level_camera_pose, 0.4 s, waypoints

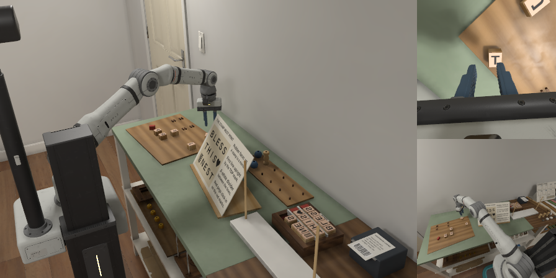R -37 880 1858, 1 100 0, -100 1 7, 31. Base. Camera 978, -2 46 89, 100 5 0
R491720714501600500400501507031 B500500500

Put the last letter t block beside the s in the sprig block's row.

R487726717501600500401501513031
